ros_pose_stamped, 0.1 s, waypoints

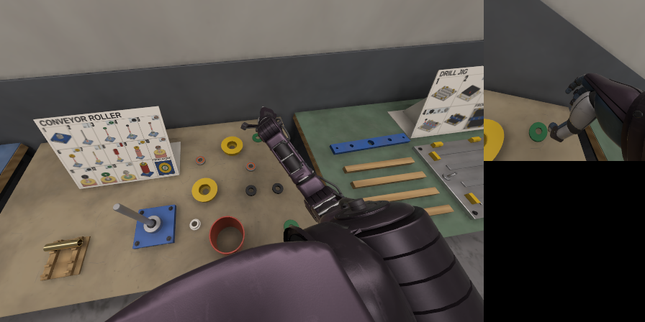R 574 -279 169, 44 0 -90, 74 -57 36, 43, tips 13 1 100, 13 78 101, 5 37 62, -8 34 55, -18 33 50. Base. Camera 115 -27 694, 49 -19 -85, -36 -93 0
pose: {position: {x: 0.5737, y: -0.2790, z: 0.1691}, orientation: {x: 0.862, y: 0.454, z: 0.199, w: 0.104}}
gripper: {position: 0.0433}
thumb: {thumb_x: 0.0129, thumb_y: 0.0013, thumb_z: 0.1002}
index: {index_x: 0.0128, index_y: 0.0777, index_z: 0.1008}
middle: {middle_x: 0.0053, middle_y: 0.0367, middle_z: 0.0623}
ring: {ring_x: -0.0082, ring_y: 0.0340, ring_z: 0.0553}
little: {little_x: -0.0181, little_y: 0.0326, little_z: 0.0501}
base: {forward: 0.0000, left: 0.0000, turn_left: 0.000}

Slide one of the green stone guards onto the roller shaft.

pose: {position: {x: 0.5831, y: -0.2841, z: 0.1239}, orientation: {x: 0.895, y: 0.377, z: 0.235, w: 0.039}}
gripper: {position: 0.0435}
thumb: {thumb_x: 0.0131, thumb_y: 0.0012, thumb_z: 0.1002}
index: {index_x: 0.0128, index_y: 0.0779, index_z: 0.1008}
middle: {middle_x: 0.0056, middle_y: 0.0367, middle_z: 0.0626}
ring: {ring_x: -0.0083, ring_y: 0.0340, ring_z: 0.0557}
little: {little_x: -0.0178, little_y: 0.0327, little_z: 0.0504}
base: {forward: 0.0000, left: -0.0004, turn_left: 0.000}
